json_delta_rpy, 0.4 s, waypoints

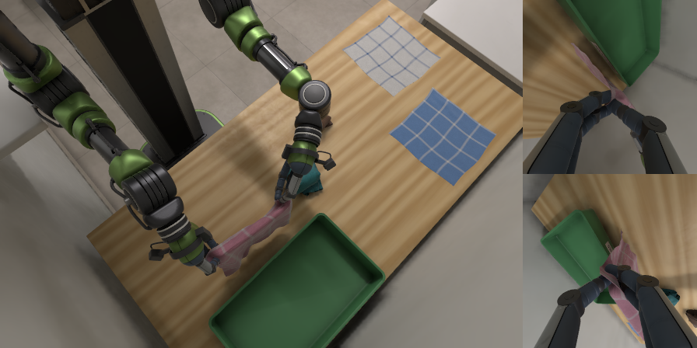R 565 -203 1011, 39 11 -91, -86 38 -33, 0, tips 0 -3 146, 12 2 147, -12 5 147. L 566 11 1010, 25 -65 -72, 59 -49 64, 0, tips 0 4 143, 12 -1 146, -12 -3 146. Base. Camera 675 -167 1750, -24 23 -94, 68 74 1

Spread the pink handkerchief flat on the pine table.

{"right": {"position": {"x": -35.7, "y": -0.3, "z": -26.5}, "rotation": {"roll": -0.4, "pitch": -1.3, "yaw": 0.4}, "thumb": {"thumb_x": 0.0, "thumb_y": 25.6, "thumb_z": -16.6}, "index": {"index_x": 0.0, "index_y": -20.6, "index_z": -11.5}, "middle": {"middle_x": 0.0, "middle_y": -19.9, "middle_z": -10.5}}, "left": {"position": {"x": -36.6, "y": -0.8, "z": -26.4}, "rotation": {"roll": 2.3, "pitch": -1.4, "yaw": 0.0}, "thumb": {"thumb_x": 0.0, "thumb_y": -20.6, "thumb_z": -12.3}, "index": {"index_x": 0.0, "index_y": 19.1, "index_z": -10.7}, "middle": {"middle_x": 0.0, "middle_y": 18.6, "middle_z": -10.9}}, "base": {"forward": -0.1, "left": 0.0, "turn_left": 0.0}}
